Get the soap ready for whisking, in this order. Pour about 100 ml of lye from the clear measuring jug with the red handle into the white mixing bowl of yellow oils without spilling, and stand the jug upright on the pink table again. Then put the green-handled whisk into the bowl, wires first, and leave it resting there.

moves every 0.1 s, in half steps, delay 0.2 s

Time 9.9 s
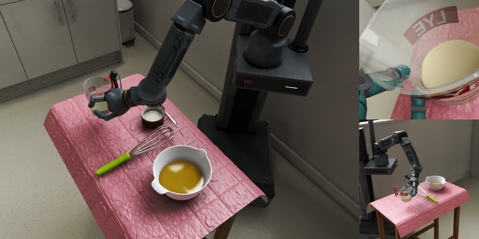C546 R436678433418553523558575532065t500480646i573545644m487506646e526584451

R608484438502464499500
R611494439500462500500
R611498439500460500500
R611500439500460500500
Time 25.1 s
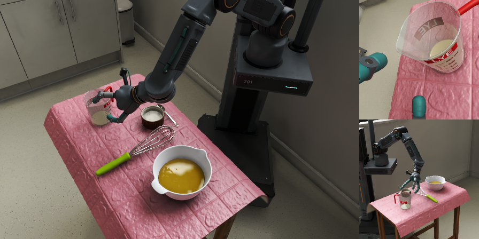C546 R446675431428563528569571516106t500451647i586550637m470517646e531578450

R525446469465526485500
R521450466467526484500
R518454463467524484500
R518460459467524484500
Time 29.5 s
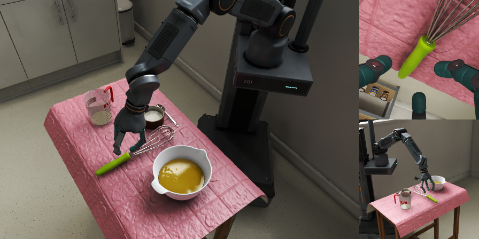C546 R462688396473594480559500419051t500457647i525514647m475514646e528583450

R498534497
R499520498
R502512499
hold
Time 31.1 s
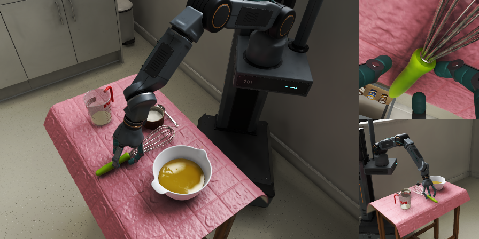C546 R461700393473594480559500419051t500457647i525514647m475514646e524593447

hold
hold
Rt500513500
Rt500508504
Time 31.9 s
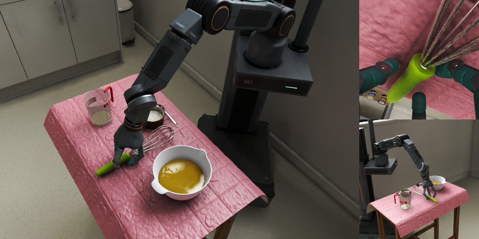C546 R461702393473594480559500419045t500466650i524514646m475514646e524594447

Rt500516496
Rt500517495
Rt500517495i501500500m500497500
Rt500517494i501498499m500493500
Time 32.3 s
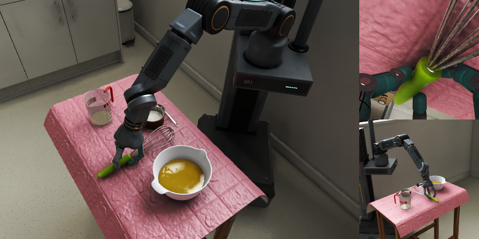C546 R461702393473594480559500419033t500484648i524514647m475516647e524594447

Rt500518492i502494498m501488499
Ri502490498m502485499
Ri501487497m504484497
R503498501i498485497m506483496
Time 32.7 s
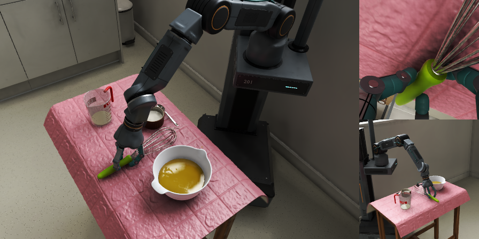C546 R460702393473594480559500419033t500489648i525519647m475519647e524594447

R501494502
R501484502
R501464502
R500442500500500500500
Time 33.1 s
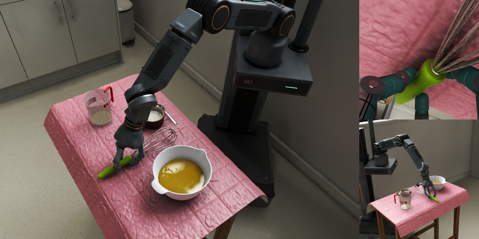C546 R461702393472594480559500419033t500489648i525518647m476518647e524594447

R500414500499502506500
R499390498499506513500i496498500m498501500
R502376492497512521500t500508496i492504500m496509502
R504374485498516528500t500504498i495509501
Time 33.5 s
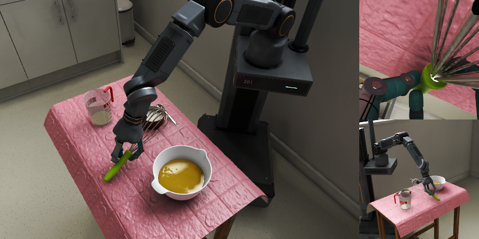C546 R460693393472594479558500419019t500500643i528510646m479505645e526588448

R509384474497518534500i496508500
R513396467496520537500t500502498i499506500
R519414458497520538500i503501500
R523428455499520537500i507494500
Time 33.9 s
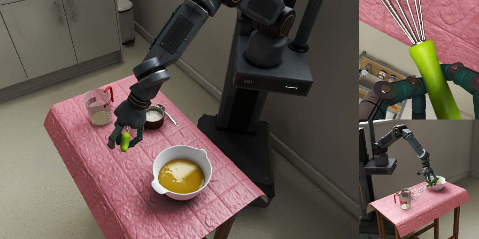C546 R460672391456588481551507414026t500508639i521518647m475514647e535574449

R517454469499514527500i507490499
Ri505489499
Ri501489498
R500498500i496494499
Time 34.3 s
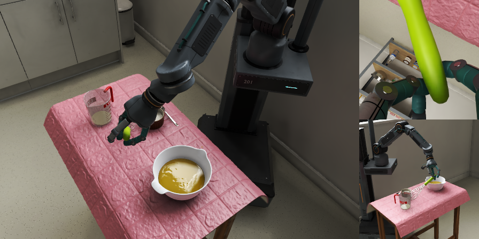C546 R463659384436576486539516409030t500509638i527515647m475514647e545569445

Ri491501499
Ri488507500
Ri491509501
Ri495511501
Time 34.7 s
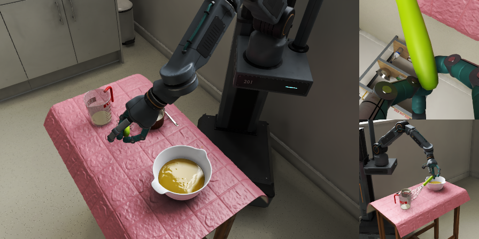C546 R463658383435574486537516409028t500509638i528506646m475514647e545569445

Ri502506501
Ri506499500
Ri506496500
Ri504496500
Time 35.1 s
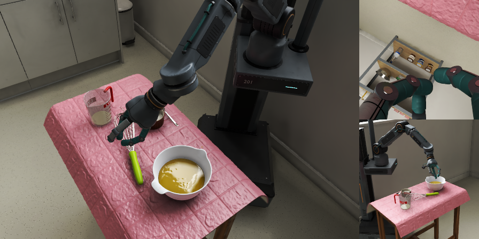C546 R463658383435574486537516409026t500509638i517518647m475514647e545569445

hold
hold
hold
hold
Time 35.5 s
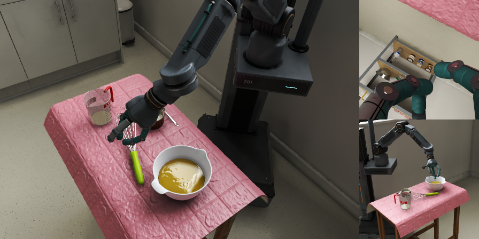C546 R463658383435574486537516409028t500509638i524515647m475514647e545569445

hold
hold
hold
hold
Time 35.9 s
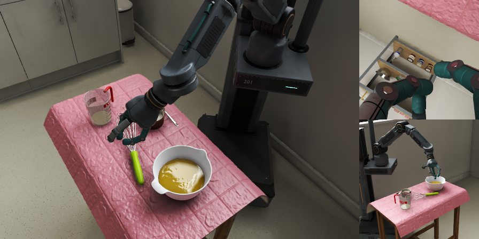C546 R463658383435574486537516409028t500509638i524514647m475514647e545569445

hold
hold
hold
hold
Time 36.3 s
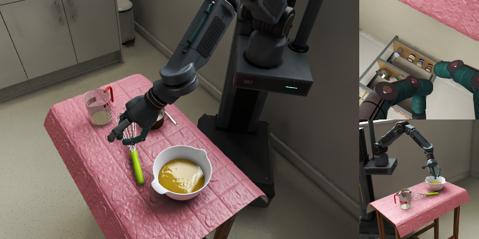C546 R463658383435574486537516409028t500509638i524514647m475514647e545569445

Rt500501499i504502500m497502500
Rt500492502
Rt500490503
Rt500490503
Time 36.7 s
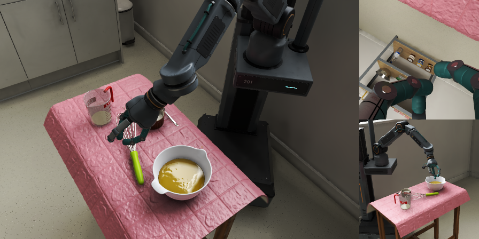C546 R463658383435574486537516409029t500509638i525515647m475514647e545569445

Rt500490503
Rt500490502
Rt500490502
Rt500490502
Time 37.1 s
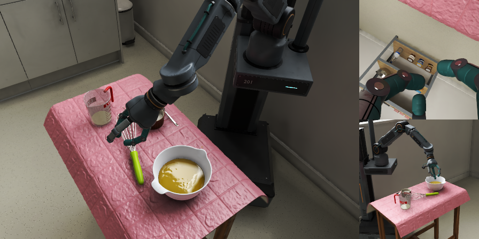C546 R463658383435574486537516409028t500497641i528516647m472516647e545569445

Rt500490501
Rt500485503
Rt500483503
Rt500483502
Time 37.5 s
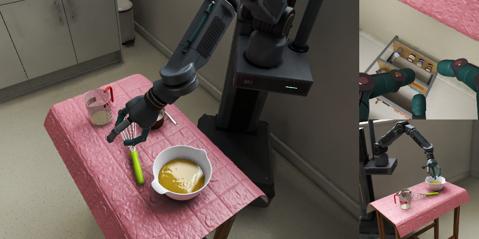C546 R463658383435574486537516409037t500485644i528516647m472516647e545569445

Rt500484501
Rt500488500
R503502501499504498500
R504506502498510497500
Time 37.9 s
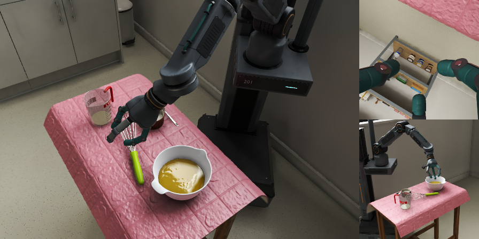C546 R463658383435574486537516409051t500464647i528516647m472516647e545569445

R507512503493518493500
R509518503490524490500
R509520503489532488500
R509522503490536485500
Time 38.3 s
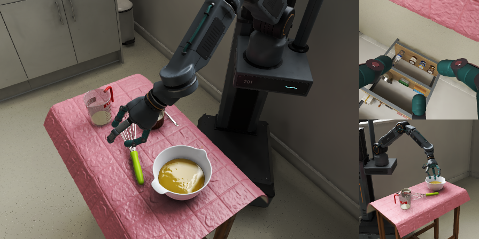C546 R464659383435576489533514406056t500457647i528516647m472516647e545570444

R509520503489538483500
R509520503488538482500
R509518503488540482500
R507518503486540483500
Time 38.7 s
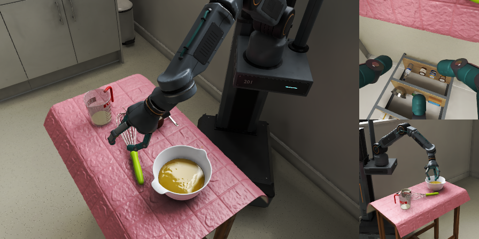C546 R466663384441580497513505401056t500457647i528516647m472516647e544574441

R507516503486540483500
R507516503487538485500
R507516503489538483500
R507516503489538483500
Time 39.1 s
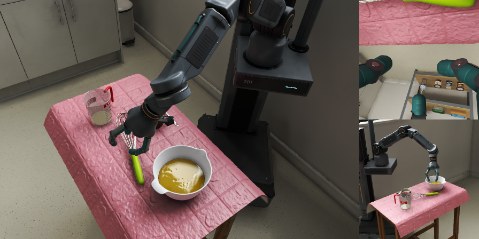C546 R467667384449586503492498400056t500457647i528516647m472516647e542579439

R507514503488540482500
R507514503486540483500
R507514503486540483500
R505516504487538485500
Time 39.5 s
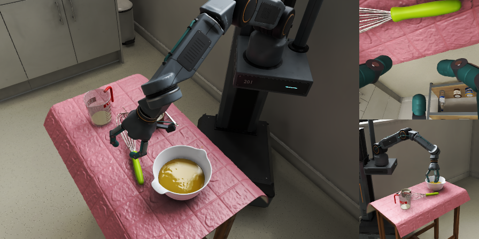C546 R469670385461592508464492407056t500457647i528516647m472516647e539585438

R506516505489538483500
R506516505488538482500
R508516504488540482500
R506516505486540483500
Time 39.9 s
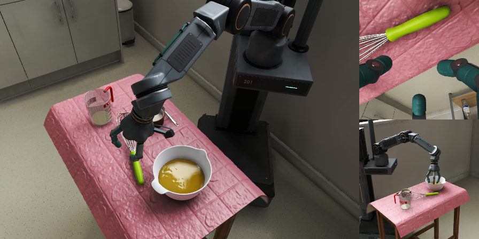C546 R470674385472596509442490419056t500457647i528516647m472516647e536590438

R508516504487538485500
R508518504487538485500
R508520504489538483500
R508522504488538482500
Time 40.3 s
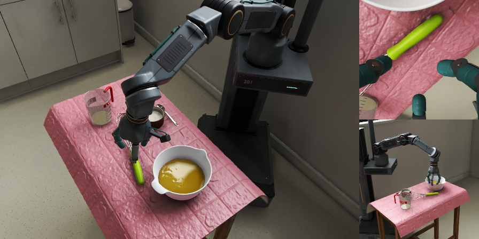C546 R472677386485599506423492437056t500457647i528516647m472516647e532594439

R509522506489536483500
R509520506488532486500
R509516506490524490500
R507512503493518493500
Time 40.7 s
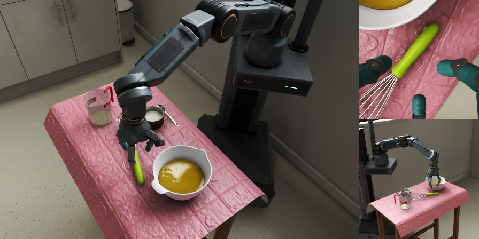C546 R473681386495600502411496455056t500457647i528516647m472516647e529597440

hold
R501502502
hold
R501498502
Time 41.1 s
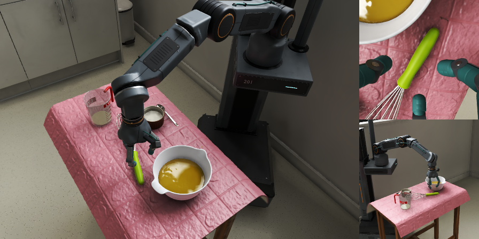C546 R474684387501600497405500469056t500457647i528516647m472516647e527597442

hold
R501498502
R496506508
R489518515
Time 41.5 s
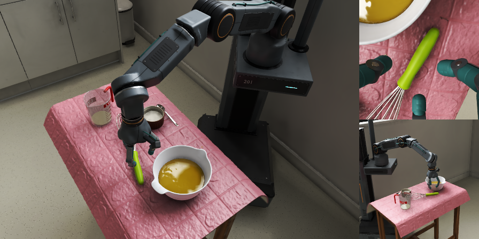C546 R474684387501600497405500469056t500457647i528516647m472516647e527597442

R479538526500502500500
R472554534
R475562531500502500500
R483562524
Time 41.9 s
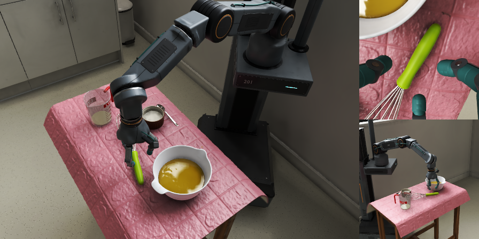C546 R473686388501600497405500469056t500457647i528516647m472516647e526599442

R490552514
R496540508
R499526503
R501514502
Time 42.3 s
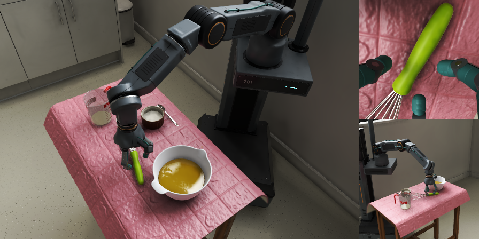C546 R469699394501600497405500470056t500457647i528516647m472516647e522605444

R500506500
hold
hold
hold
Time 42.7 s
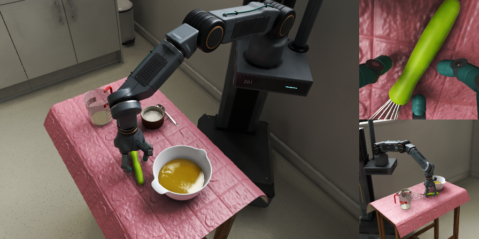C546 R469702394501600497405500470056t500457647i528516647m472516647e522608444

Rt500510500
Rt500508504
Rt500510503
Rt500512501
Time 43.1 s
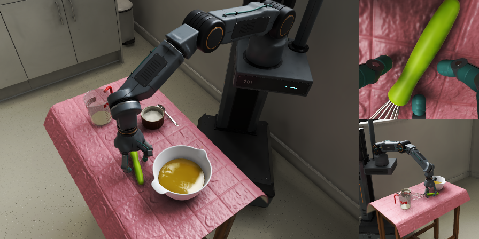C546 R468703394501600497405500470054t500459647i528516647m472516647e522608444

Rt500517498
Rt500517497
R501498502t500517496
Rt500517495
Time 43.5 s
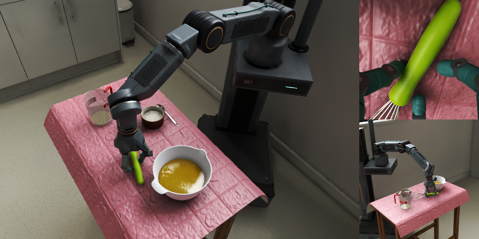C546 R468703394501600497405500470044t500475649i528516647m472516647e522608444

Rt500517495i500497500
Rt500517494i500493499m500496500
Rt500518492i500488498m500491499
Rt500518491i499485497m501486498
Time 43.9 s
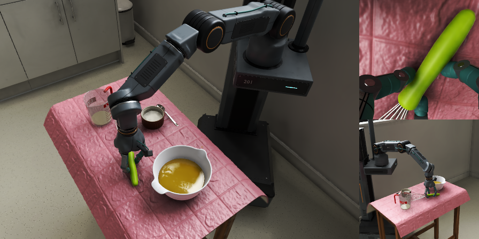C546 R468703394501600497405500470038t500488647i528521647m472520647e522608444

Ri497484497m502485497
Ri495483496m504484496
hold
R501494502
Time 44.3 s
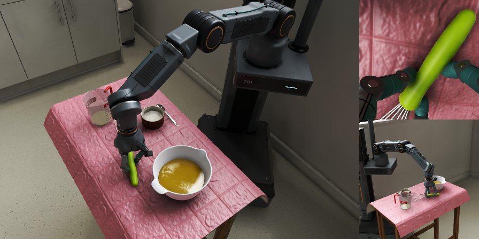C546 R468703394501600497405500470038t500489648i528520647m472520647e522608444

R501488502
R501474502
R501454502
R500430500
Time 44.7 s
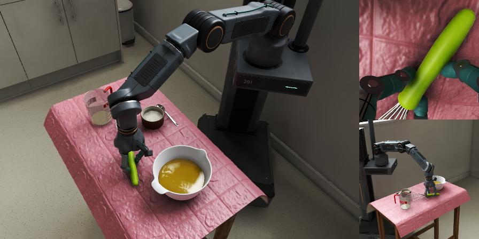C546 R468702394501600497405500470037t500488649i528519646m472519646e522607444

R500402500497502499500
R499382498493504497500
R501372494491506497500
R506372484488506496500
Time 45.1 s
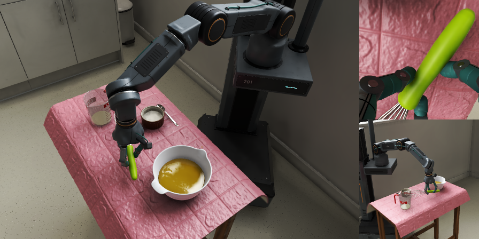C546 R468692394501600496404500470037t500488649i528519646m472519646e523601445

R517376469485508496500
R530386452482510495500
R548404436479510495500
R558422422478512496500
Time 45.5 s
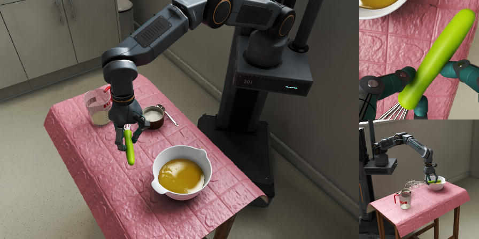C546 R469669391503599488403500474037t500487649i528519646m472519646e525589448

R567438413475512495500
R570448408472514495500
R575454408469514494500
R575454408471514496500
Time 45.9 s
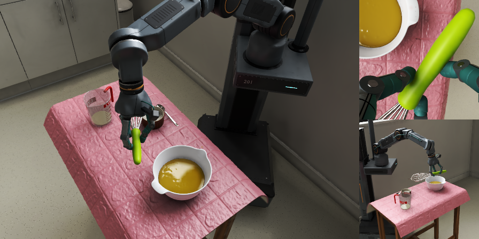C546 R477656379504597477402500480037t500487649i528519646m472519646e532581447

R576454409469514497500
R579456410469516497500
R582462410469516497500
R582480415472514498500
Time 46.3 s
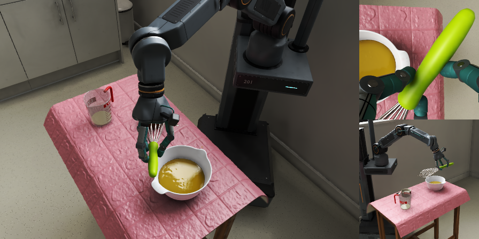C546 R492646360504590457401500490037t500487649i528519646m472518646e540574445

R576520426473512499500
R560558447477510501500
R536588475484508501500
R515598497491506501500
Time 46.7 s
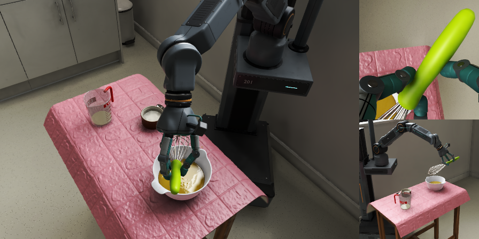C546 R506643343501581441400500499037t500487649i528519646m472518646e549569442

R502588506496504501500
R500572507
R499552506
R500540507
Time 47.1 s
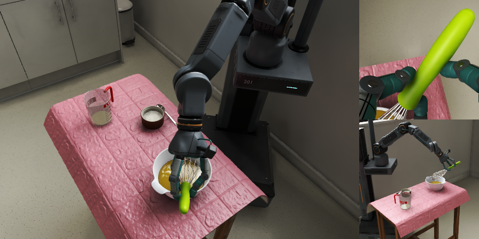C546 R511657340498576435400500503037t500487649i528519646m472518646e549573439

R501528504
R501522504
R501516504
R501512504
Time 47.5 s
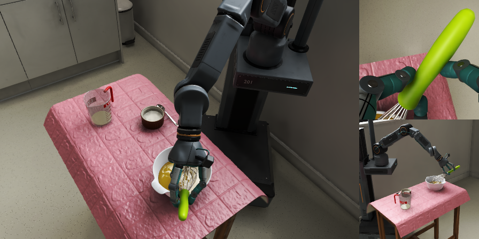C546 R511667341498576435400500503037t500487649i528519646m472518646e548577437

hold
R501500502
hold
hold
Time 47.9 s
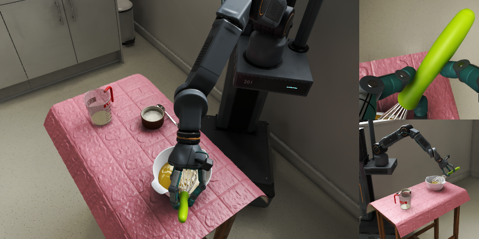C546 R511670341498576435400500503037t500487649i528519646m472518646e547578436

hold
hold
hold
hold
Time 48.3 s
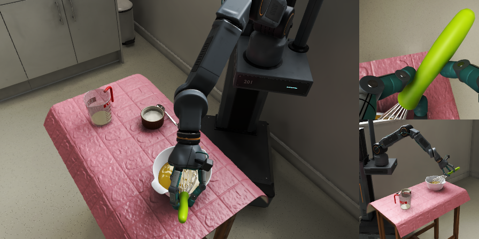C546 R511670341498576435400500503037t500487649i528519646m472518646e548578436

hold
hold
hold
hold
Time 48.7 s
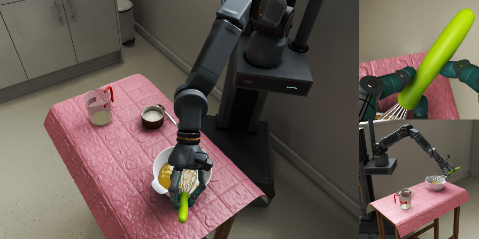C546 R511670341498576435400500503037t500487649i528519646m472518646e548578436

hold
hold
hold
hold
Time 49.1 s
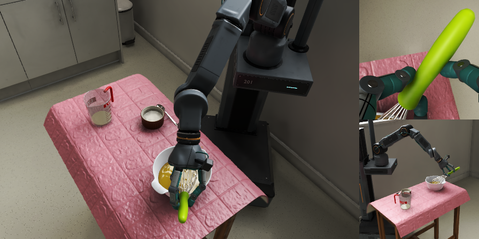C546 R511670341498576435400500503037t500487649i528519646m472518646e548578436

hold
hold
hold
hold
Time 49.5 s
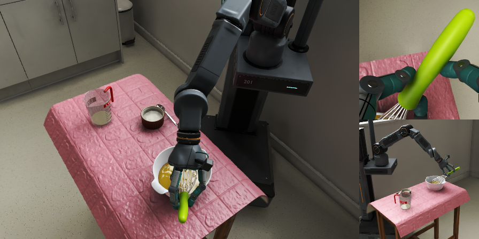C546 R511670341498576435400500503037t500487649i528519646m472518646e548578436

hold
hold
hold
hold
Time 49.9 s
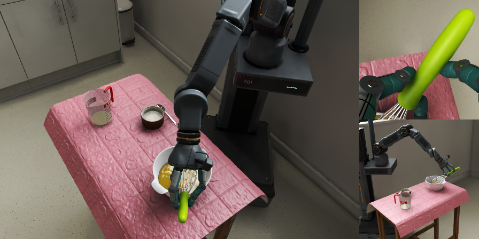C546 R511670341498576435400500503037t500487649i528519646m472518646e548578436

hold
hold
hold
hold
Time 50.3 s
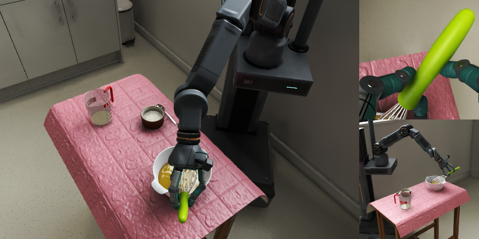C546 R511670341498576435400500503037t500487649i528519646m472518646e548578436

hold
hold
hold
hold
